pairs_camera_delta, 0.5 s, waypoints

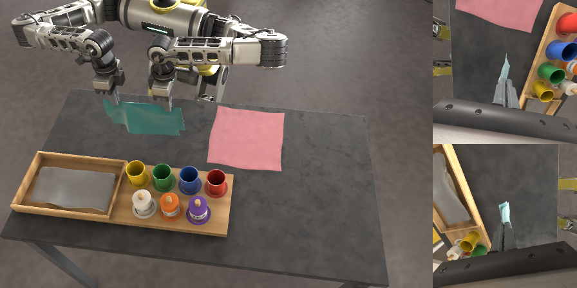R -320 -137 1105, -1 65 76, 13 -75 65, 2. L -151 -117 1092, -2 65 76, -14 76 -64, 2. Base. Camera 1003, 0 -57 -82

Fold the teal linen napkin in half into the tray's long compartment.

R: position x=-84 y=+26 z=-20 rotation rx=-7.3 ry=-0.8 rz=+0.5 grip=+1 | L: position x=-84 y=+26 z=-20 rotation rx=-6.9 ry=-1.3 rz=+0.7 grip=+2 | base forward=-1 left=+0 turn_left=+0.0
